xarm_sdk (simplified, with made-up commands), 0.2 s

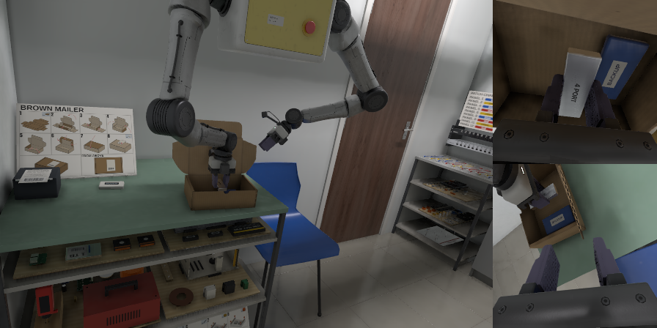R 194 -142 1021, 2 69 -72, 93 -28 -24, 46. L 121 71 890, -1 0 -100, -7 -100 0, 31. Base. Camera -872 464 1332, 85 -42 -31, -40 -91 13
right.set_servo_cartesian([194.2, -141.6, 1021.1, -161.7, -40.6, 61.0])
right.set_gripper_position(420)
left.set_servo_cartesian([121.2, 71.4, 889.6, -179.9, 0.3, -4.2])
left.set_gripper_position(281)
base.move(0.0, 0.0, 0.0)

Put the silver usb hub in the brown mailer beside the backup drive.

right.set_servo_cartesian([194.2, -141.5, 1021.2, -161.6, -40.6, 61.0])
right.set_gripper_position(425)
left.set_servo_cartesian([122.9, 72.8, 860.4, -180.1, 0.3, -4.2])
left.set_gripper_position(0)
base.move(0.0, 0.1, 0.0)
